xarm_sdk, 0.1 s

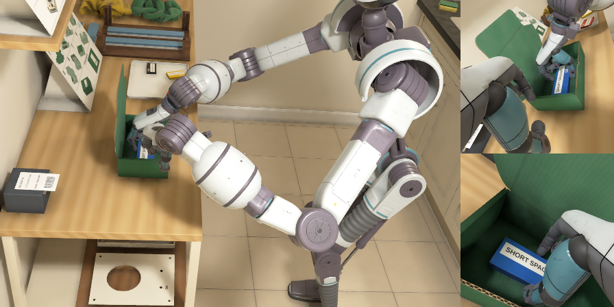R 772 9 29, 2 0 -100, 100 -2 2, 40, tips 21 16 153, 22 97 154, 8 56 79. L 736 223 153, 8 -15 -99, -48 86 -17, 23, tips 24 -28 133, 25 -89 135, 9 -54 93. Base. Camera 722 1582 1246, -12 -78 -61, -99 7 11
right.set_servo_cartesian([772.0, 9.1, 29.2, 179.0, 0.1, 88.8])
right.set_gripper_position(285)
right.move_thumb(21.3, 16.2, 152.7)
right.move_index(21.9, 97.3, 154.0)
right.move_middle(8.5, 55.6, 78.9)
left.set_servo_cartesian([735.7, 222.7, 153.0, -170.3, -0.3, -150.7])
left.set_gripper_position(167)
left.move_thumb(24.0, -27.6, 132.8)
left.move_index(25.0, -88.6, 135.0)
left.move_middle(8.7, -54.3, 92.8)
base.move(0.0, 0.0, 0.0)

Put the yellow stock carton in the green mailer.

right.set_servo_cartesian([771.6, 8.1, 55.1, 179.0, 0.1, 89.0])
right.set_gripper_position(327)
right.move_thumb(21.3, 12.6, 153.2)
right.move_index(21.8, 103.6, 154.6)
right.move_middle(8.5, 55.4, 86.2)
left.set_servo_cartesian([735.7, 222.8, 153.2, -170.3, -0.3, -150.7])
left.set_gripper_position(170)
left.move_thumb(24.0, -26.7, 133.4)
left.move_index(24.5, -88.8, 135.0)
left.move_middle(8.7, -54.3, 93.2)
